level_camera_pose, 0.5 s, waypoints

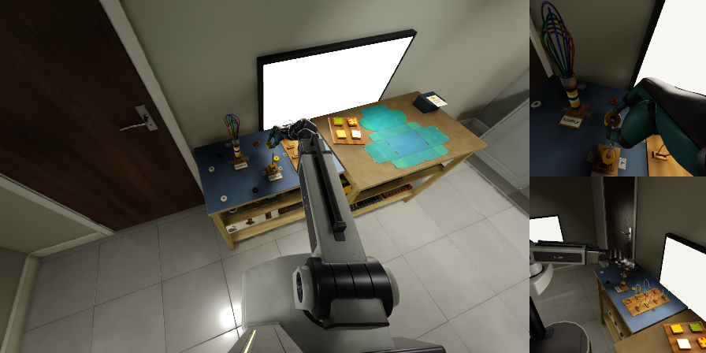R 26 703 649, -47 88 -9, -18 0 98, 8, tips 16 25 122, 17 64 123, 7 32 70, -8 28 64, -17 31 56. Base. Camera 892, 0 84 55, 100 0 0
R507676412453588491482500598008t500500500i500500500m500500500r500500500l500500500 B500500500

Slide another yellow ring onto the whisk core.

R511676405454588488475500597000t502510498i500492499r500500499l500500501
